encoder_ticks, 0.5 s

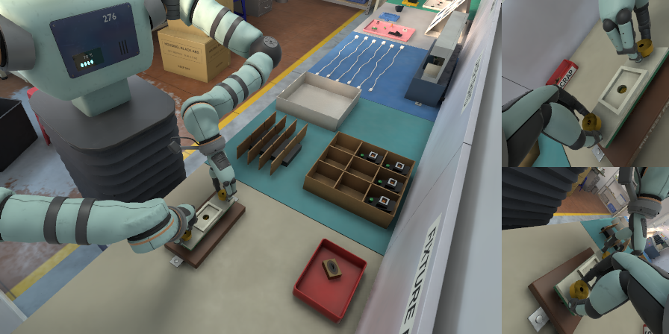R joints 65 45 -68 79 133 -77 -54, 477 -113 68, 0 0 -100, -35 94 0, 16, tips 13 19 104, 13 59 105, 5 36 62. L joints 67 35 -78 109 58 -95 116, 457 27 68, -1 -1 -100, -99 11 1, 14, tips 13 -21 105, 13 -59 106, 6 -37 62. Torso joints 275. Base. Camera 817 -309 657, -45 55 -71, 75 66 3
2786,2561,1278,2948,3560,1168,1433,16,13,19,104,13,59,105,5,36,62,2806,2451,1162,3291,2702,972,3365,14,13,-21,105,13,-59,106,6,-37,62,275,0,0,2048

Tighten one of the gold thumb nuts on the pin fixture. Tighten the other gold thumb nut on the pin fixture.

2765,2603,1277,3027,3457,1299,1568,0,14,27,103,14,48,104,5,37,61,2808,2487,1152,3301,2663,1107,3191,0,14,-37,100,15,-43,101,6,-37,59,275,0,0,2048
